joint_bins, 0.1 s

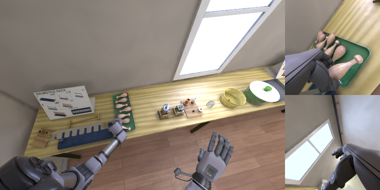R joints -25 3 138 164 14 -164, 447 -165 519, 89 -5 -45, 45 1 89, 96, tips 15 -12 123, 26 105 124, 5 106 125, -16 106 122, -40 102 103. L joints -9 4 73 -24 -49 45, 336 361 75, -25 3 -97, -81 -56 19, 38, tips 15 -20 124, 23 -73 126, 5 -72 125, -12 -41 59, -27 -38 53. Torso joints 783. Base. Camera 218 38 1043, 45 30 -84, 55 -83 0

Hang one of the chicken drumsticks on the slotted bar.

128 128 128 128 128 128 255 128 128 128 128 128 128 128 128 128 128 128 128 128 128 128 124 125 132 122 127 105 61 128 128 128 128 128 128 128 128 128 128 128 128 128 128 128 128 128 128 128
